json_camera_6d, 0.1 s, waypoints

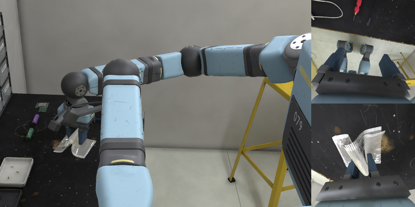R -232 100 1342, -5 87 50, -96 -18 23, 23. L -75 100 961, -5 86 50, -1 -50 86, 94. Camera 1540, 5 -86 -50
{"right": {"position": [-0.232, 0.100, 1.342], "rotation": [-0.285, 0.465, -0.838, -0.957, -0.181, 0.225], "gripper": 0.023}, "left": {"position": [-0.075, 0.100, 0.961], "rotation": [-0.999, -0.035, -0.034, -0.012, -0.504, 0.864], "gripper": 0.094}}

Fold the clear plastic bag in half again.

{"right": {"position": [-0.231, 0.095, 1.339], "rotation": [-0.288, 0.467, -0.836, -0.956, -0.182, 0.228], "gripper": 0.023}, "left": {"position": [-0.075, 0.101, 0.961], "rotation": [-0.999, -0.035, -0.034, -0.012, -0.504, 0.864], "gripper": 0.094}}
